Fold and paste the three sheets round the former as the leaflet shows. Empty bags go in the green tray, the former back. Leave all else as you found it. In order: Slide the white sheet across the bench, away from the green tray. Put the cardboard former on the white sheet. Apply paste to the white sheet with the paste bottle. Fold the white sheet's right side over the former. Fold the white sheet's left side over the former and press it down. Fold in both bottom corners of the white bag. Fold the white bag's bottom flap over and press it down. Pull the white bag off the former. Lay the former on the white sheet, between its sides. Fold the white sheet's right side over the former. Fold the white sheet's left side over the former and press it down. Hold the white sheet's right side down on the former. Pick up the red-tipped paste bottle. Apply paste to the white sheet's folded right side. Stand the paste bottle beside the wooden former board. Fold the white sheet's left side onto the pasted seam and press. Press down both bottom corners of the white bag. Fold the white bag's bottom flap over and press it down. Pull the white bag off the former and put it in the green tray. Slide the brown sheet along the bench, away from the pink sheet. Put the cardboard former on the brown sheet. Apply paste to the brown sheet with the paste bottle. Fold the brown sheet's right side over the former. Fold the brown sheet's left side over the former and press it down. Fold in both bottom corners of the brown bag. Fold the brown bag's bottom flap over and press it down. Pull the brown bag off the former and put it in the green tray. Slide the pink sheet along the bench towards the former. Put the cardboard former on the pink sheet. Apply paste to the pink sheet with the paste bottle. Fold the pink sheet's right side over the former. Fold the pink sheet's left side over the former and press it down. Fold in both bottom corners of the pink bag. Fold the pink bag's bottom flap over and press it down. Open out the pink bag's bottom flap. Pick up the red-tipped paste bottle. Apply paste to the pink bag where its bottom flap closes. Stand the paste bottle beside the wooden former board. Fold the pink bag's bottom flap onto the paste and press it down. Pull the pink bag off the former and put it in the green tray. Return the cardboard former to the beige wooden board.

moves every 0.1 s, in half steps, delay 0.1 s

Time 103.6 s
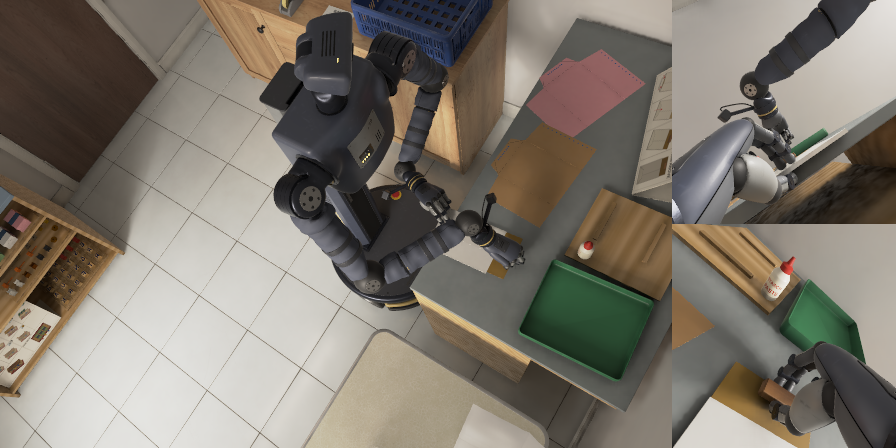C564 R524907379504600497586495450015t516531624i524561625m507561625r490540562l479539556e427862358 L478910413549550429472587541008t515463624i524440625m507439626r490460566l478461559e481867519

Lt502484494m499509496r500500497l501500497
Rr500501497l500500498 Li498510497r500500497
Ll501500498
Lr500500497l500500498
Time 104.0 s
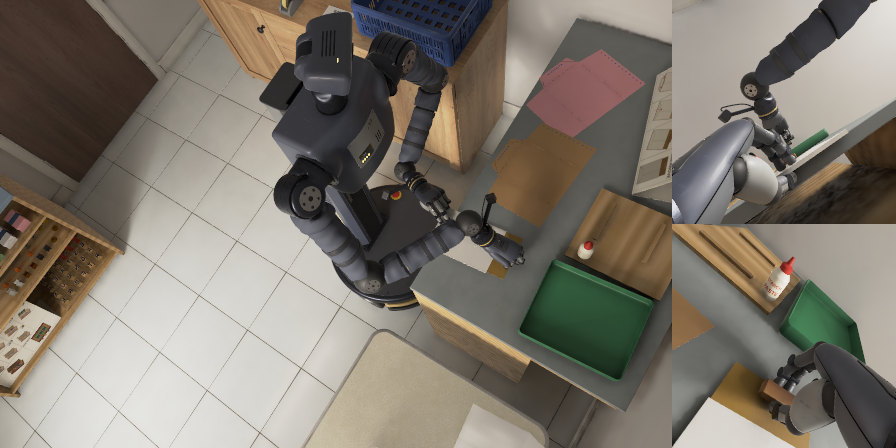C564 R524906379504600497586495450015t515531624i524561625m506561625r490540559l479539554e427862358 L478910413549549428472587541006t515462623i524442625m506441625r490460562l479461556e481867519

Rr500501499l500501499
Lr500499497l500500498
hold
Rr499501499l500501499 Lr500499498l500499498
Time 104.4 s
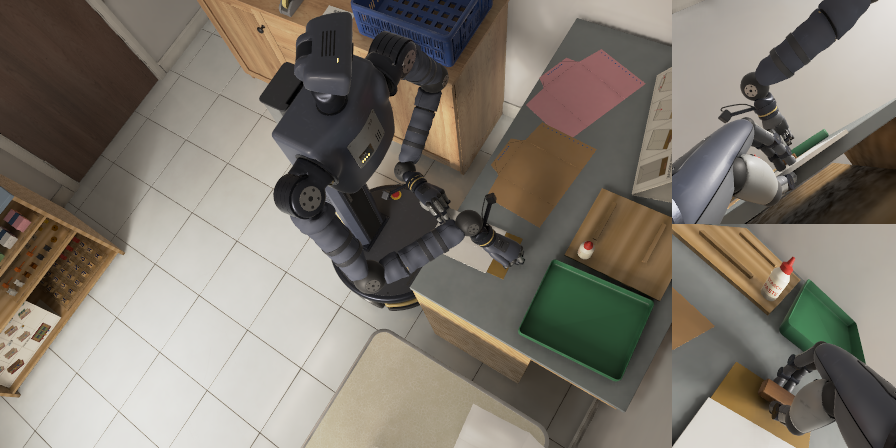C564 R524906379504600497586495450015t515531624i524561625m506561625r490541557l478541552e427862358 L478910413549549428472587540006t515462623i523442626m506441625r490459558l479460553e481867518

hold
L499500502r500499498
R505500503r500502499l500501499 L494500513
R513498506 L485502526502502501500m500508497r499499499l500499499
R521498508500502500500 L477502538
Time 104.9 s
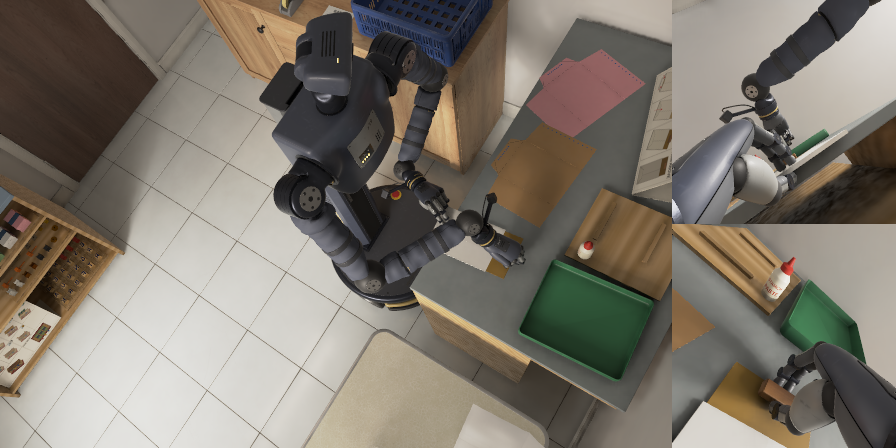C564 R525906379504600497586495450015t515531624i524561625m506561625r490543556l478542551e427862358 L477910415549549428472587541006t515462623i523442626m506441625r490458556l478459552e481867519

R525498508500504500500 L474500547502502501500
R527496509 L473500549
R525498508500502500500 L473502549502502501500
R525498508500504500500 L471502548
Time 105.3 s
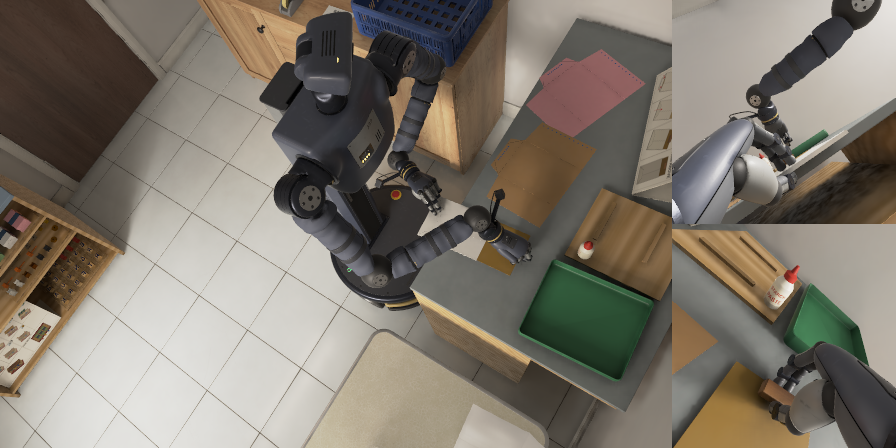C564 R530906381504600497586495448015t515531624i524561625m506561625r490543556l478542550e432861362 L471910425548549427473587541006t516463623i523443626m506441625r490458556l478459551e480864525

R526498506 L472502551502502501500
R525498508500502500500 L472500551502504501500e502486523
R525500508500504500500 L471500553e503486521
R525500508 L472502551502502501500e497486523
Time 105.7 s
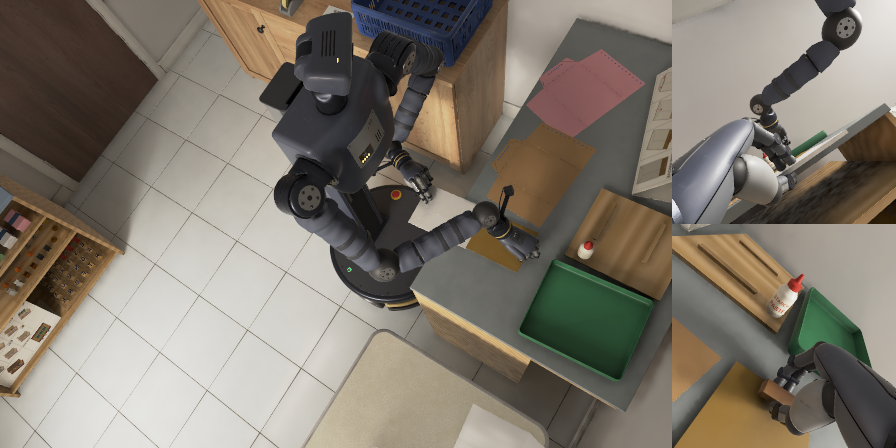C564 R536906383504600497584495446015t515531624i524561625m506561625r490543556l478542550e437860365 L465909436546549426474587542006t516463623i523443626m506441625r490458556l478459551e479862531

R525498508501502498500 L474502552502502501500
R521498506501502498500 L474500552502502501500
R521498506500502500500 L475500550502502501500t500485495i498511496r500499500
R521492497498504499500i499497499m500496498e523484503 L473496545502504501500
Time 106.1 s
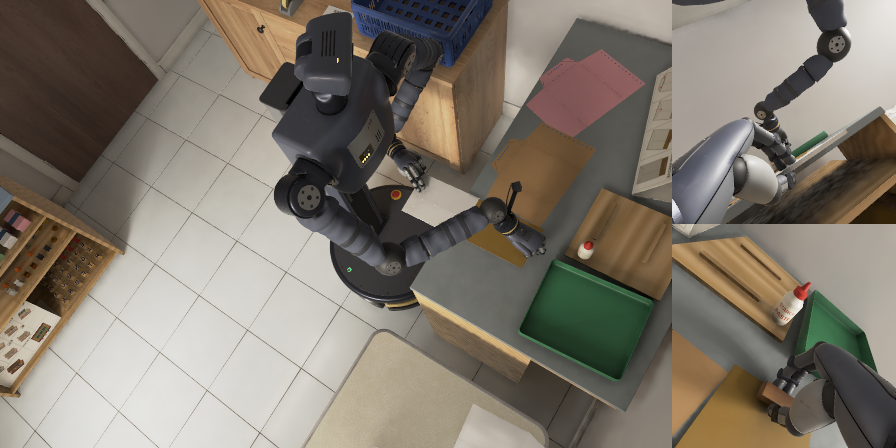C564 R540906386504600498583496445015t515528625i523558624m506558625r490543556l478542550e442859369 L460909446546549426474587542005t515462623i523442626m506441625r490458556l478459551e478859535

R514484498t502520494e520482492 L482486531
R504472500501500503500t502519493i499495498m500494497e515480483 L499468511498500499500t502495498i500505498m500503499
R496456498504500504500t502518494i499493498m499492497e511482479 L505452498496500498500t502494498i499505498m500503499
R493468496 L507464495t500504503i501502501m500501502r500503510l501502509
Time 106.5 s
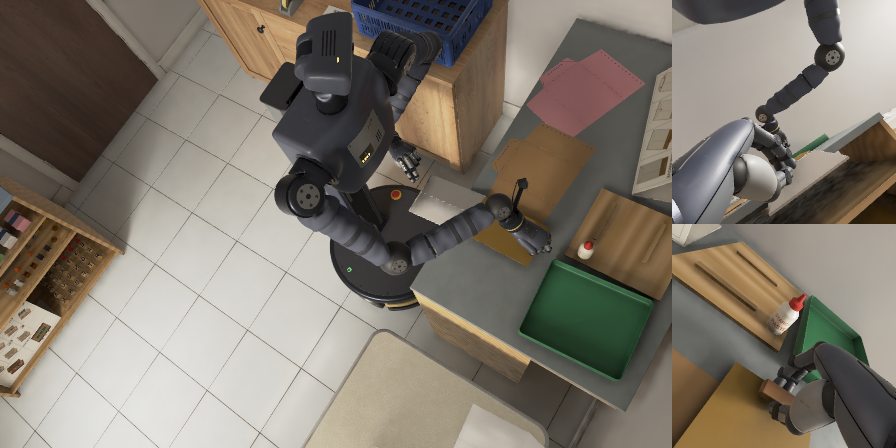C564 R543900385503600499582497443015t516531624i523561625m506561625r490543556l478542550e447854367 L458903452545548425475588541000t515455621i523447624m506446623r490457556l478458551e479854540

R496488498501500503500 L504486497m500502502
Lt500502502m500503501
Lt500498499i499503499m500502499l500500502
Lt501490496i498506498m500505497r500499498l500500498
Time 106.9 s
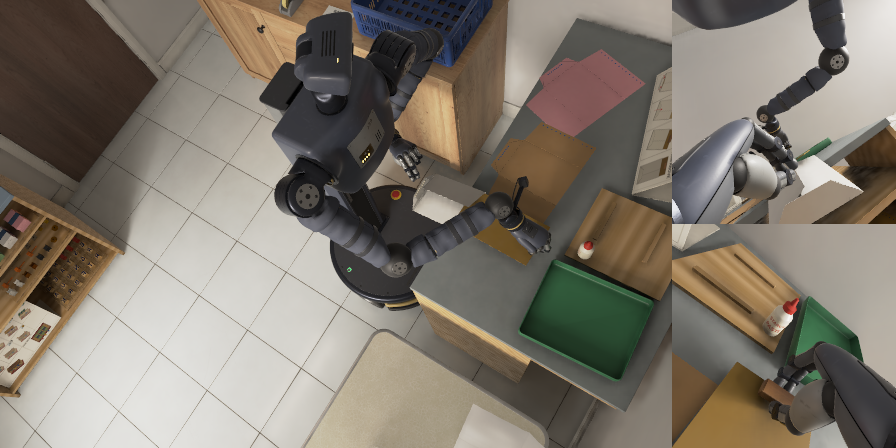C564 R542898385502600499582498443015t516531624i523561625m506560625r490543556l478542550e447854366 L458901451545548425475588541000t515458624i524448626m506448625r490460566l479461560e480854541

Lt501492497i499505498m500503498r500500497l501500497
Lt501497500i500502500m500501500r500500497
Lr500500497l501500498
Li499502499l500500498
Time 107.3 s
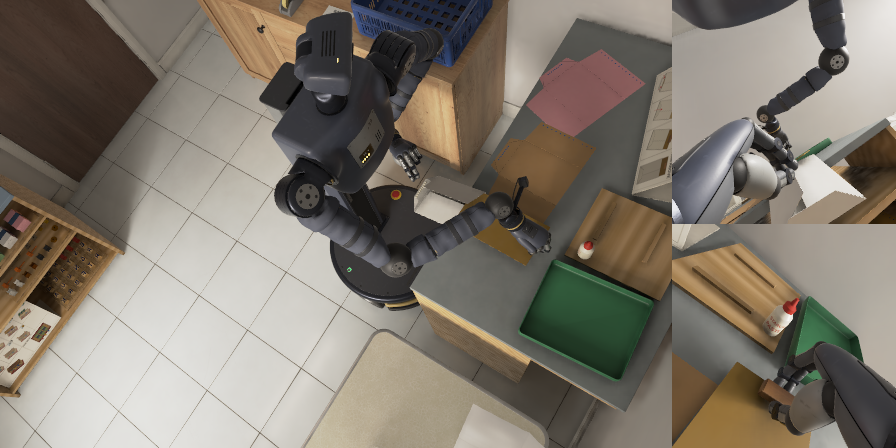C564 R542898385502600499582498443015t516531624i523561625m506560625r490543556l478542550e447854366 L458901451545548424475588541000t515457624i524449626m507448625r490460563l479461557e480854541

Li499503499m499503499r500499498
Ll500499499
Lr500499499
Lm500502499
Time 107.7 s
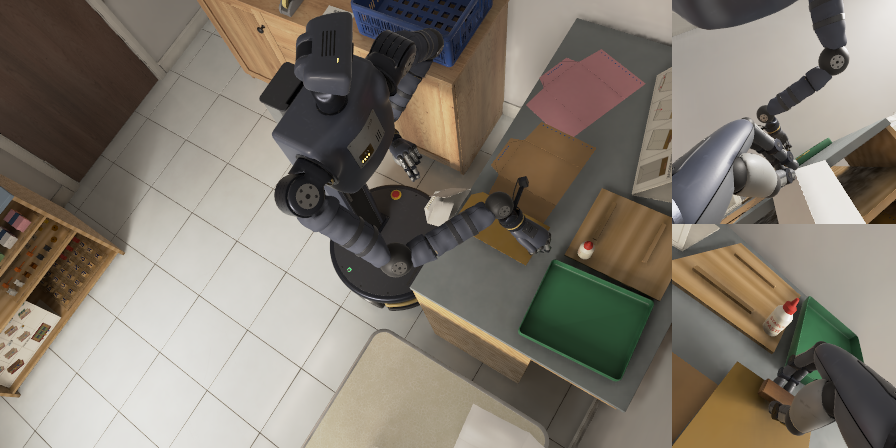C564 R542898385502600499582498443015t516531624i523561625m506561625r490543556l478542550e447854366 L458901451545548424475588541000t515457624i524449626m506449625r490459561l479460555e480854541

hold
hold
hold
Rt500517494 Lr500500501
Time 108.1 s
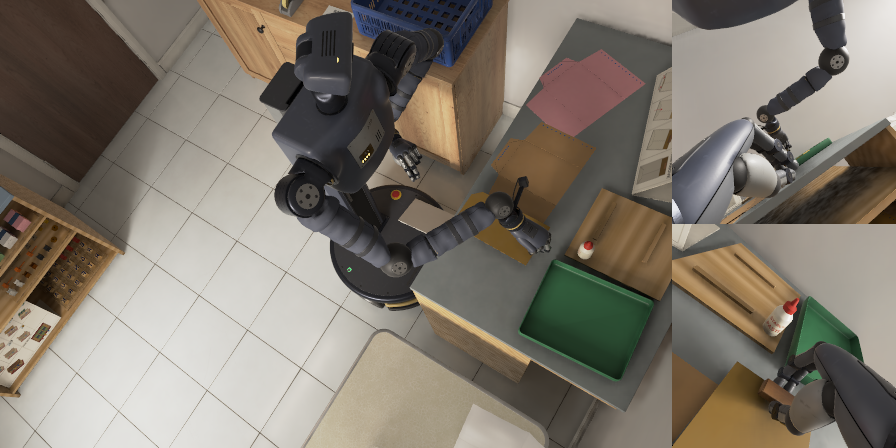C564 R542898385502600499582498443015t516531624i523561625m506561625r490543556l478542550e447854366 L458901451545548424475588541000t515457624i524449626m506449625r490459561l479460555e480854541

hold
hold
hold
hold
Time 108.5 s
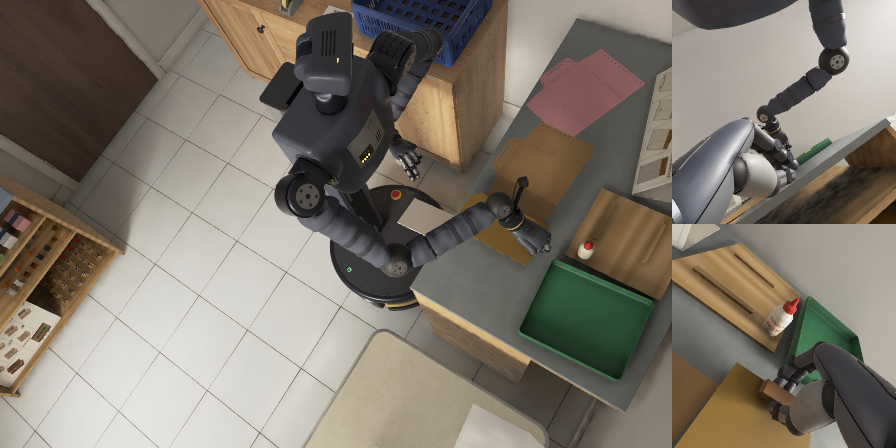C564 R542898385502600499582498443015t515531624i523561625m506561625r490543556l478542550e447854366 L458901451545548424475588541000t515457624i524449626m506449625r490459561l479460555e480854541

hold
hold
hold
hold
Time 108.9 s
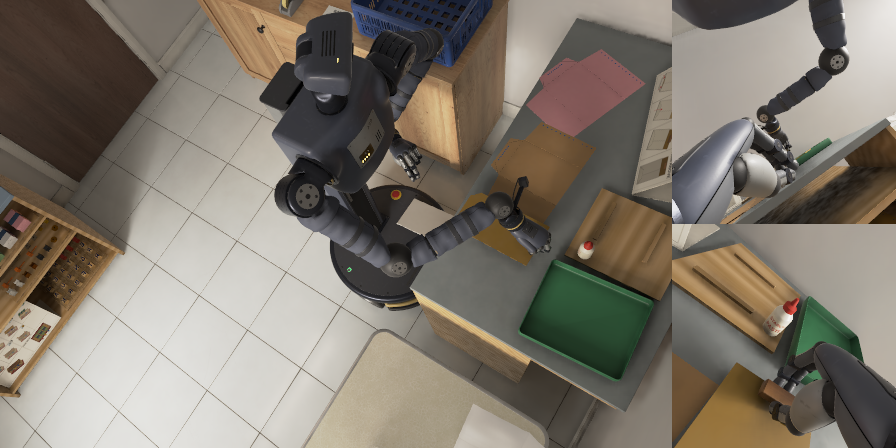C564 R542898385502600499582498443015t515531624i523561625m506561625r490543556l478542550e447854366 L458901451545548424475588541000t515457624i524449626m506449625r490459561l479460555e480854541

hold
hold
hold
hold
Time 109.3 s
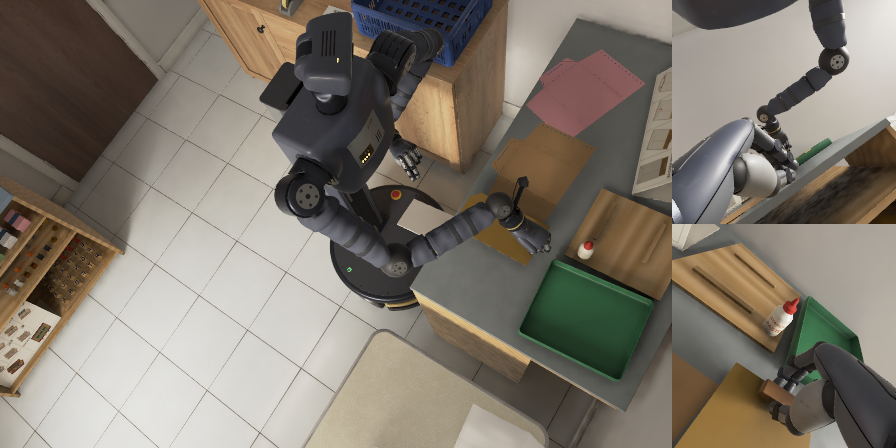C564 R542898385502600499582498443015t515531624i523561625m506561625r490543556l478542550e447854366 L458901451545548424475588541000t515457624i524449626m506449625r490459561l479460555e480854541

hold
hold
hold
hold
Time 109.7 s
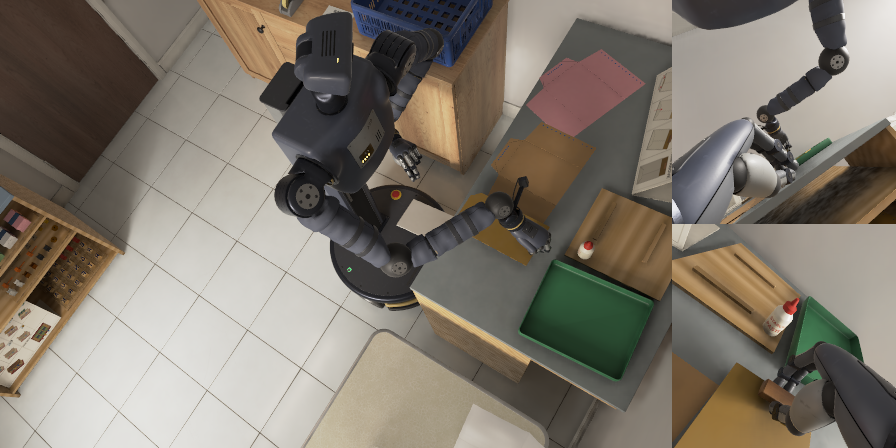C564 R542898385502600499582498443015t515531624i523561625m506561625r490543556l478542550e447854366 L458901451545548424475588541000t515457624i524449626m506449625r490459561l479460555e480854541

hold
hold
hold
hold
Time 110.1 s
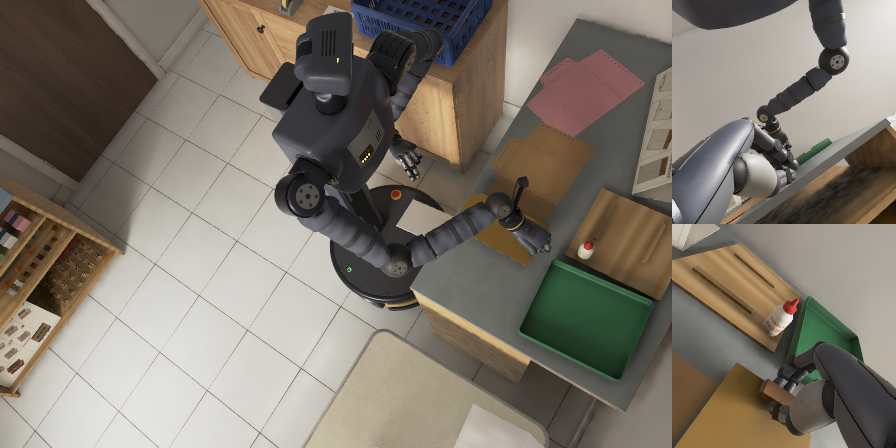C564 R542898385502600499582498443015t515531624i523561625m506561625r490543556l478542550e447854366 L458901451545548424475588541000t515457624i524449626m506449625r490459561l479460555e480854541

hold
hold
hold
hold
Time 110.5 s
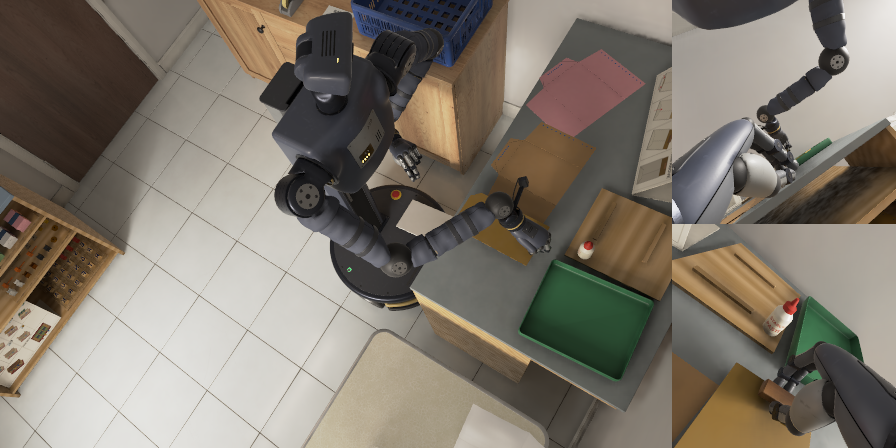C564 R542898385502600499582498443015t515531624i523561625m506561625r490543556l478542550e447854366 L458901451545548424475588541000t515457624i524449626m506449625r490459561l479460555e480854541

hold
hold
hold
hold
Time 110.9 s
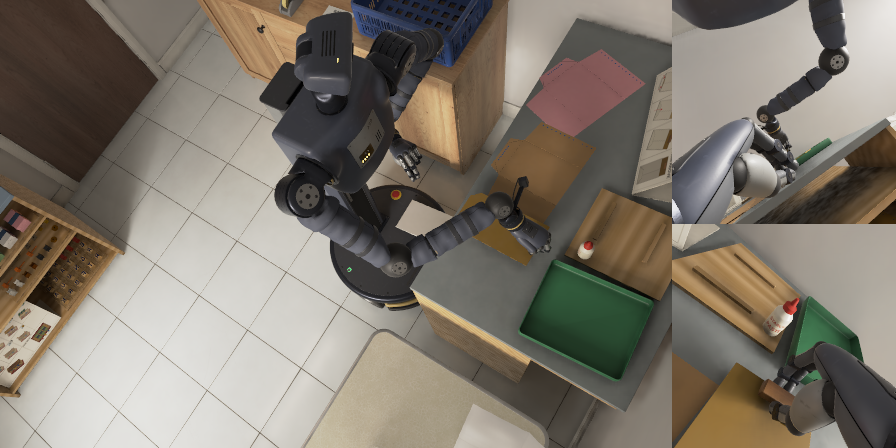C564 R542898385502600499582498443015t515531624i523561625m506561625r490543556l478542550e447854366 L458901451545548424475588541000t515457624i524449626m506449625r490459561l479460555e480854541

hold
hold
hold
hold
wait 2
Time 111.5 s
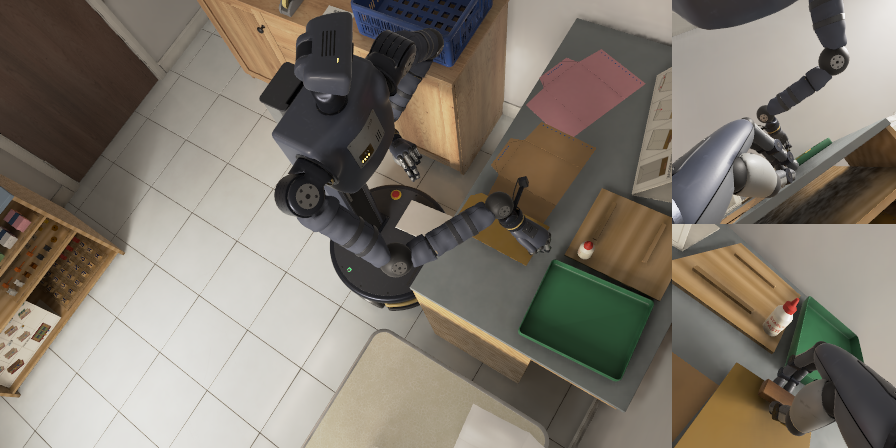C564 R542898385502600499582498443015t515531624i523561625m506561625r490543556l478542550e447854366 L458901451545548424475588541000t515457624i524449626m506449625r490459561l479460555e480854541

hold
hold
hold
hold
hold
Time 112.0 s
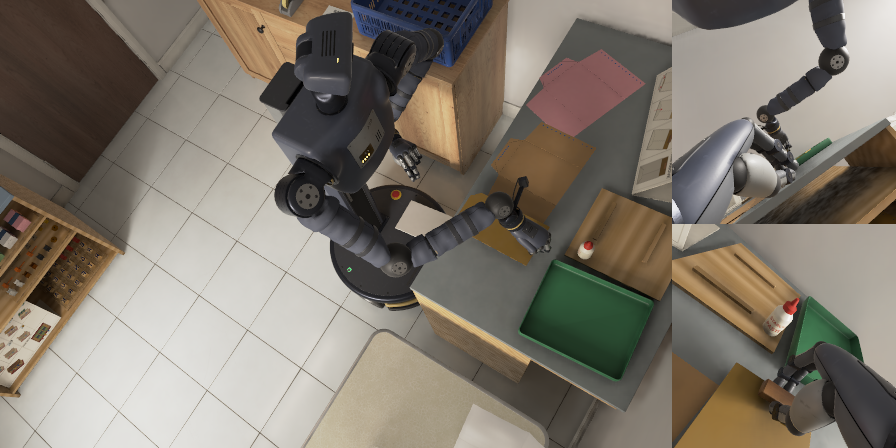C564 R542898385502600499582498443015t515531624i523561625m506561625r490543556l478542550e447854366 L458901451545548424475588541000t515457624i524449626m506449625r490459561l479460555e480854541

hold
hold
hold
hold
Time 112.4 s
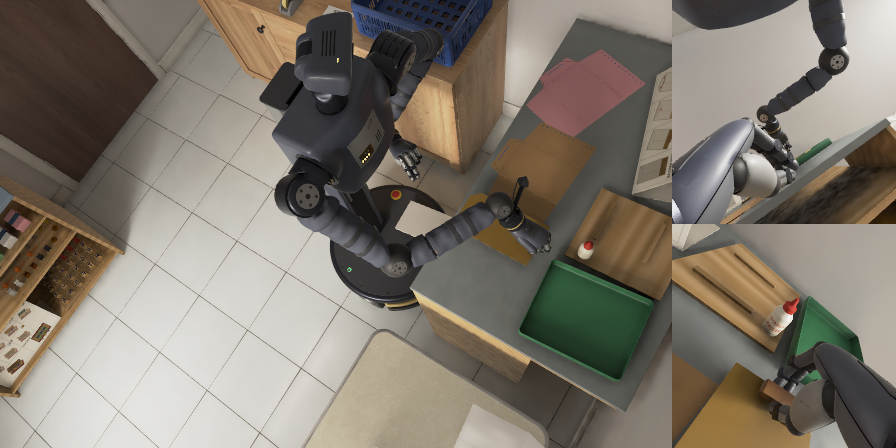C564 R542898385502600499582498443015t515531624i523561625m506561625r490543556l478542550e447854366 L458901451545548424475588541000t515457624i524449626m506449625r490459561l479460555e480854541

hold
hold
hold
hold
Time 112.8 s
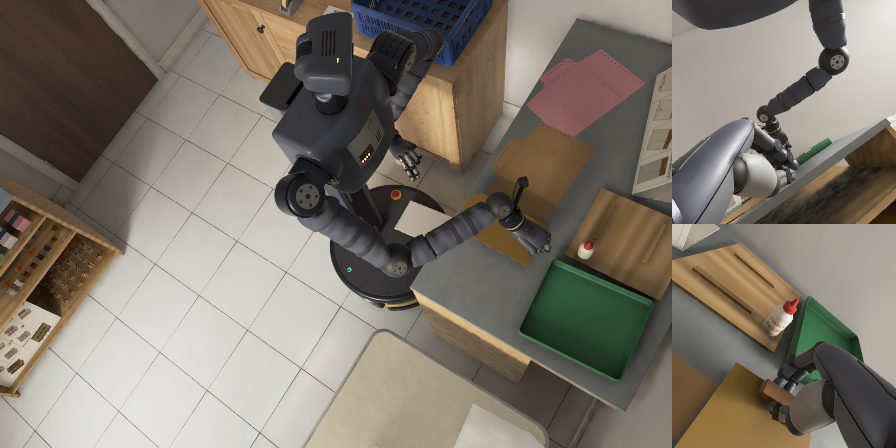C564 R542898385502600499582498443015t515531624i523561625m506561625r490543556l478542550e447854366 L458901451545548424475588541000t515457624i524449626m506449625r490459561l479460555e480854541

hold
hold
hold
hold
hold
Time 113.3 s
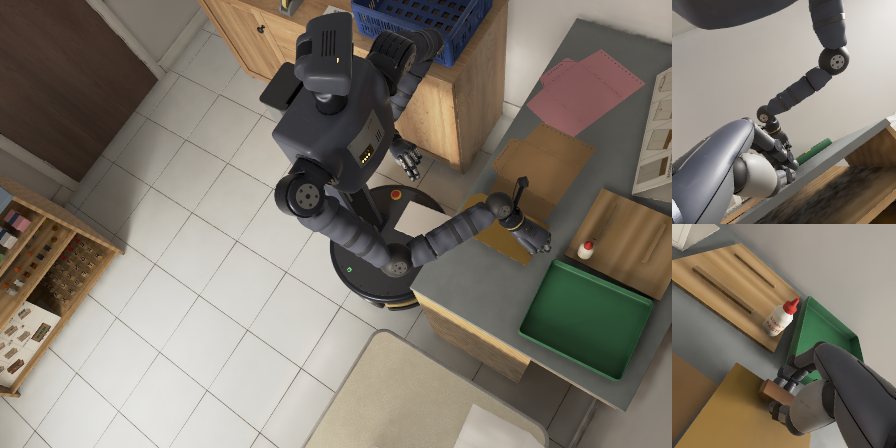C564 R542898385502600499582498443015t515531624i523561625m506561625r490543556l478542550e447854366 L458901451545548424475588541000t515457624i524449626m506449625r490459561l479460555e480854541

hold
hold
hold
hold
hold
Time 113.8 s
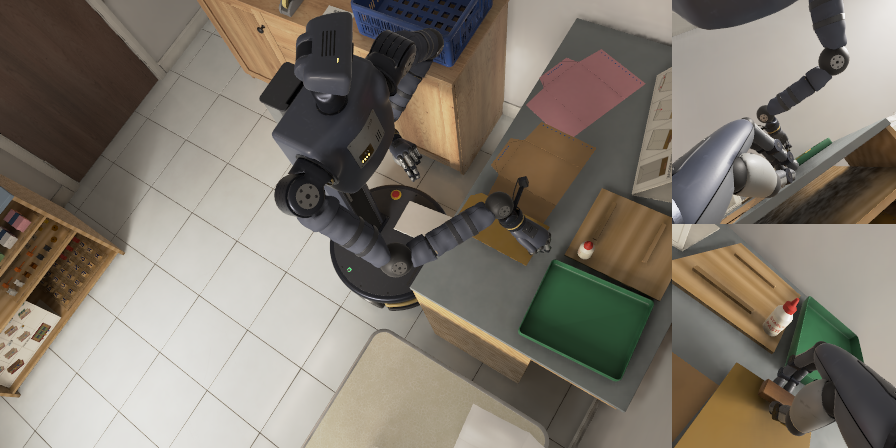C564 R542898385502600499582498443015t515531624i523561625m506561625r490543556l478542550e447854366 L458901451545548424475588541000t515457624i524449626m506449625r490459561l479460555e480854541

hold
hold
hold
hold
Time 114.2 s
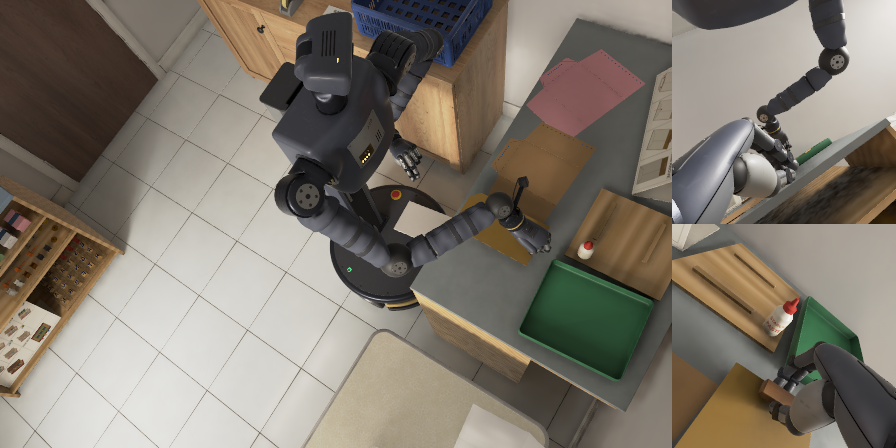C564 R542898385502600499582498443015t515531624i523561625m506561625r490543556l478542550e447854366 L458901451545548424475588541000t515457624i524449626m506449625r490459561l479460555e480854541

hold
hold
hold
hold
Rm500493497
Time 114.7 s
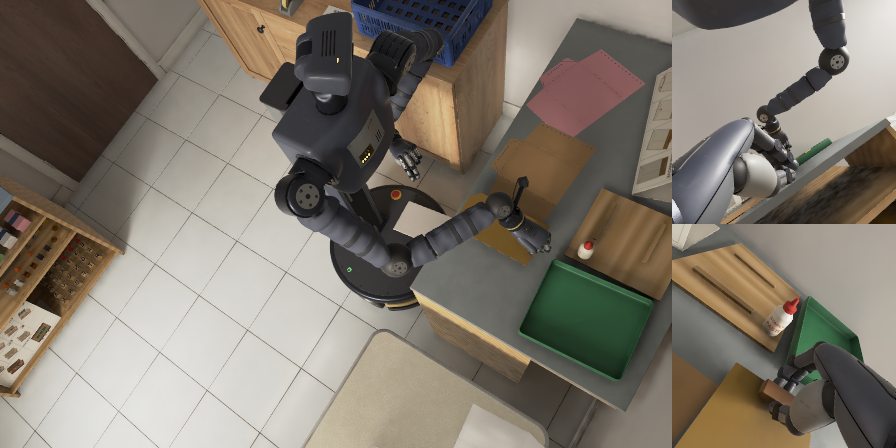C564 R542898385502600499582498443015t515531624i523561625m506561625r490543556l478542550e447854366 L458901451545548424475588541000t515457624i524449626m506449625r490459561l479460555e480854541

hold
hold
hold
hold
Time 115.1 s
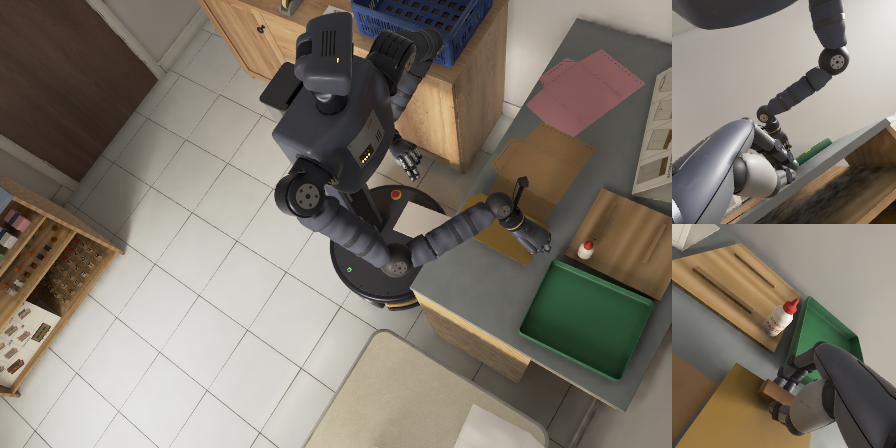C564 R542898385502600499582498443015t515531624i523561625m506561625r490543556l478542550e447854366 L458901451545548424475588541000t515457624i524449626m506449625r490459561l479460555e480854541

hold
hold
hold
hold
hold
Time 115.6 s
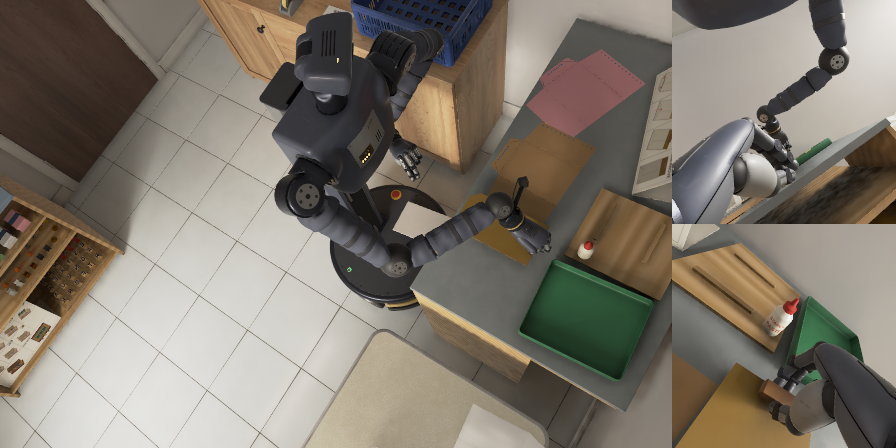C564 R542898385502600499582498443015t515531624i523561625m506561625r490543556l478542550e447854366 L458901451545548424475588541000t515457624i524449626m506449625r490459561l479460555e480854541

hold
hold
hold
hold
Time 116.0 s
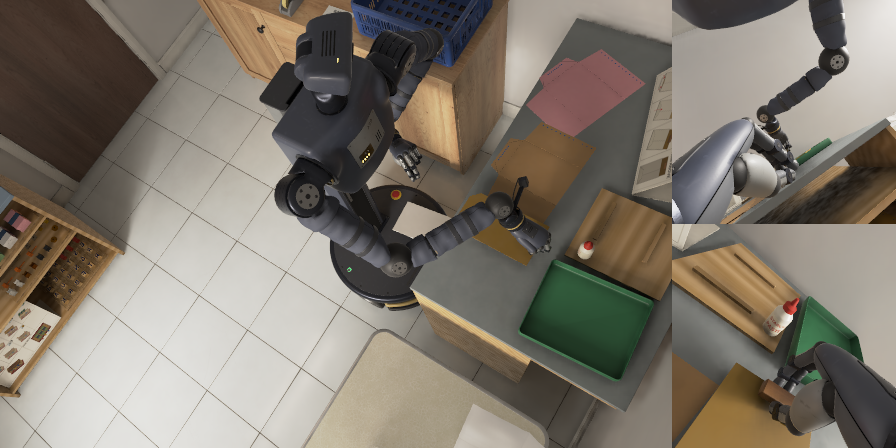C564 R542898385502600499582498443015t515531624i523561625m506561625r490543556l478542550e447854366 L458901451545548424475588541000t515457624i524449626m506449625r490459561l479460555e480854541

hold
hold
hold
hold
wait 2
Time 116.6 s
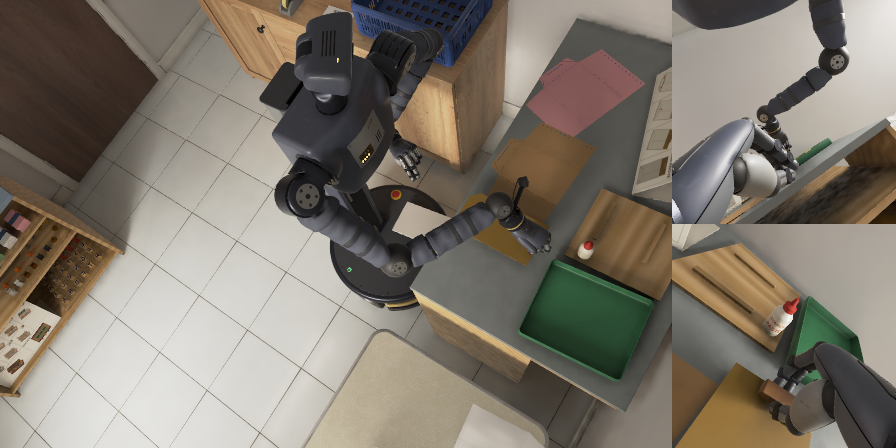C564 R542898385502600499582498443015t515531624i523561625m506561625r490543556l478542550e447854366 L458901451545548424475588541000t515457624i524449626m506449625r490459561l479460555e480854541

hold
hold
hold
hold
hold
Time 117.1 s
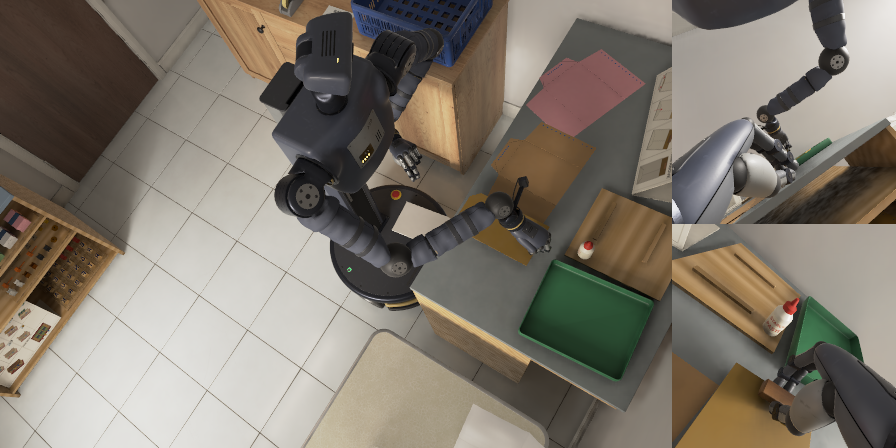C564 R542898385502600499582498443015t515531624i523561625m506561625r490543556l478542550e447854366 L458901451545548424475588541000t515457624i524449626m506449625r490459561l479460555e480854541

hold
hold
hold
hold
hold
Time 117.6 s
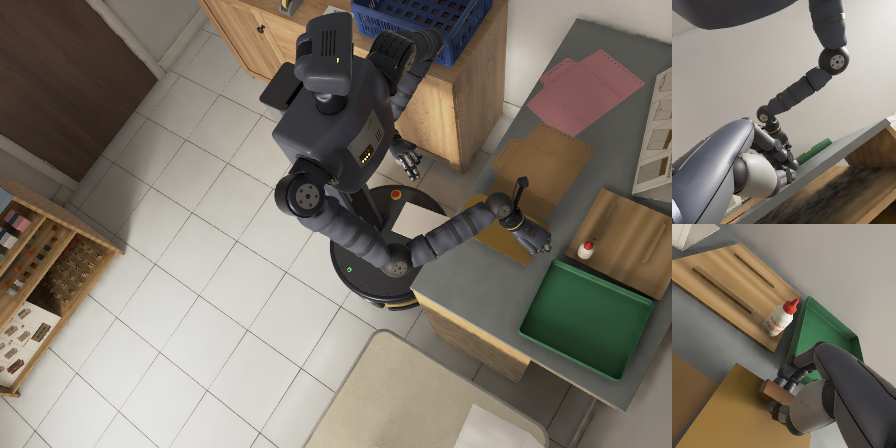C564 R542898385502600499582498443015t515531624i523561625m506561625r490543556l478542550e447854366 L458901451545548424475588541000t515457624i524449626m506449625r490459561l479460555e480854541

hold
hold
hold
hold
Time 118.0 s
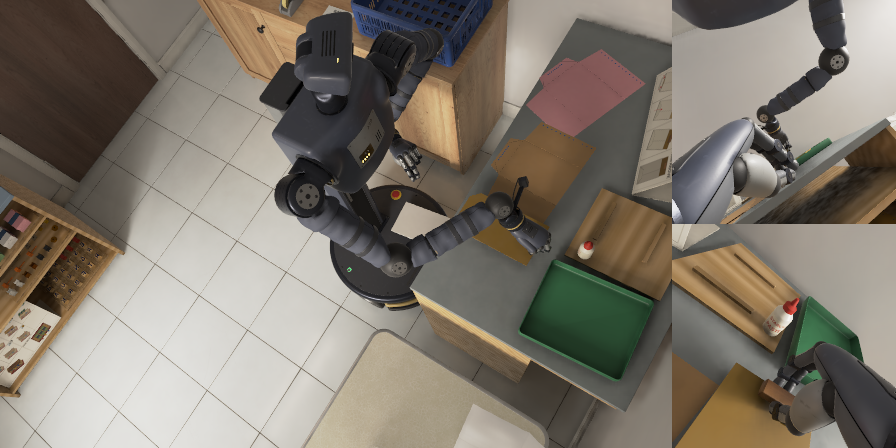C564 R542898385502600499582498443015t515531624i523561625m506561625r490543556l478542550e447854366 L458901451545548424475588541000t515457624i524449626m506449625r490459561l479460555e480854541

hold
hold
hold
hold
hold
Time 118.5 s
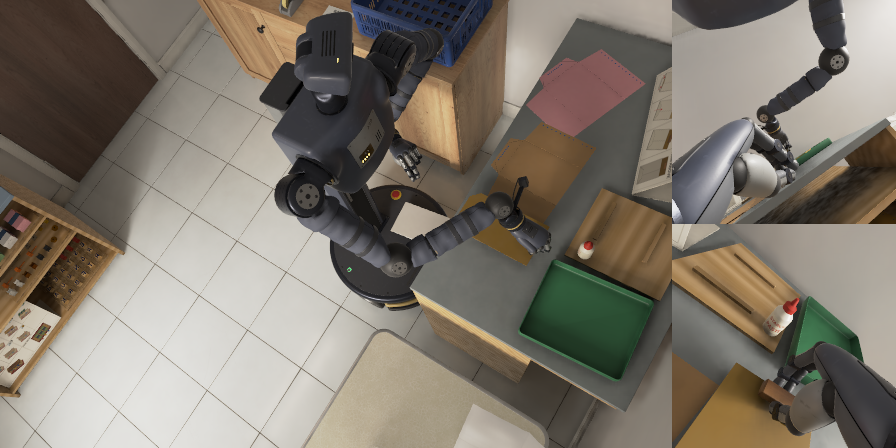C564 R542898385502600499582498443015t515531624i523561625m506561625r490543556l478542550e447854366 L458901451545548424475588541000t515457624i524449626m506449625r490459561l479460555e480854541

hold
hold
hold
hold
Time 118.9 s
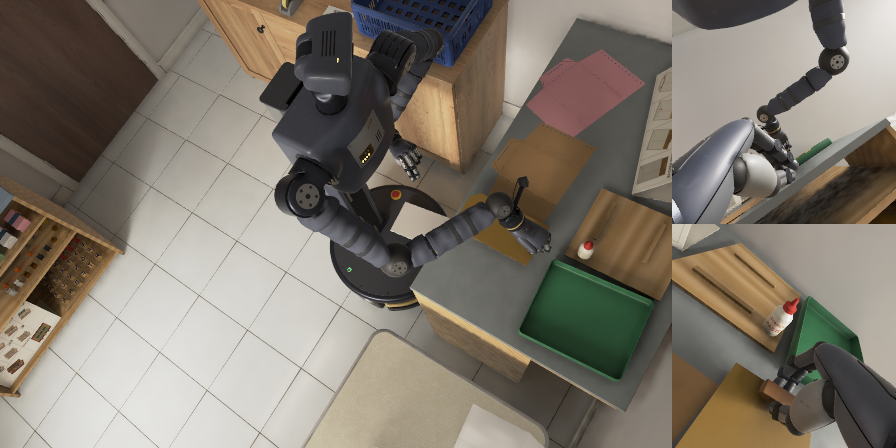C564 R542898385502600499582498443015t515531624i523561625m506561625r490543556l478542550e447854366 L458901451545548424475588541000t515457624i524449626m506449625r490459561l479460555e480854541

hold
hold
hold
hold
hold
